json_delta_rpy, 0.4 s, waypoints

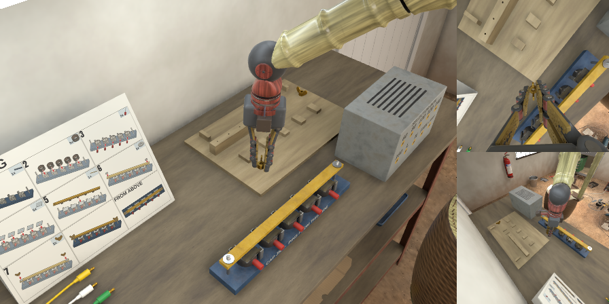R 513 366 971, 1 0 -100, -66 -75 0, 15. Base. Camera -99 910 1740, 60 -44 -67, -59 -81 0

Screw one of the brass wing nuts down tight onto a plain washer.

{"arm": {"position": {"x": -60.6, "y": 83.3, "z": -0.4}, "rotation": {"roll": 0.0, "pitch": 0.0, "yaw": 33.2}, "grip": 0.07}, "base": {"forward": 0.0, "left": 0.1, "turn_left": 0.0}}
